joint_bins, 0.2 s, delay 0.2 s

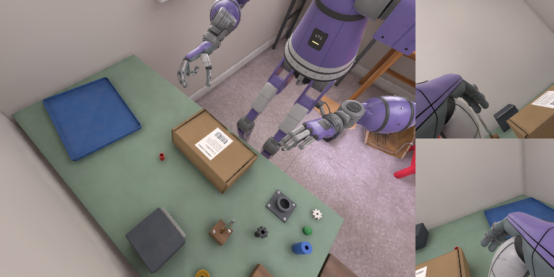R joints 4 44 -6 137 12 -55 93, 427 -199 181, 41 57 -71, 81 -59 0, 65, tips 15 7 124, 24 87 125, 6 87 125, -10 40 66. L joints -5 54 -26 133 -64 -32 96, 381 163 162, 68 -20 -70, -68 19 -71, 65, tips 15 -6 125, 23 -86 126, 6 -87 125, -10 -40 66. Torso joints 467. Base. Camera 818 166 686, -44 -30 -85, -70 71 11

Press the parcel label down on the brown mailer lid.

done
